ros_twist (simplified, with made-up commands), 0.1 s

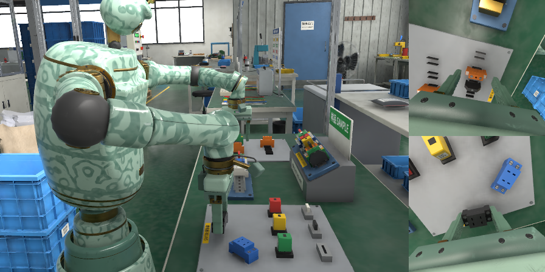R 422 -345 36, 1 0 -100, -14 -99 0, 57. L 471 248 68, 0 1 -100, -100 1 0, 70. Base. Camera 445 -1066 427, -7 96 -26, 100 7 -3

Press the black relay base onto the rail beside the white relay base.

right_twist: {linear: {x: 0.019, y: 0.111, z: 0.007}, angular: {x: 0.00, y: 0.00, z: -0.64}}
right_gripper: {position: 0.047}
left_twist: {linear: {x: 0.000, y: 0.000, z: 0.000}, angular: {x: 0.00, y: 0.00, z: 0.00}}
left_gripper: {position: 0.070}
cmd_vel: {linear: {x: 0.000, y: 0.000}, angular: {z: 0.00}}
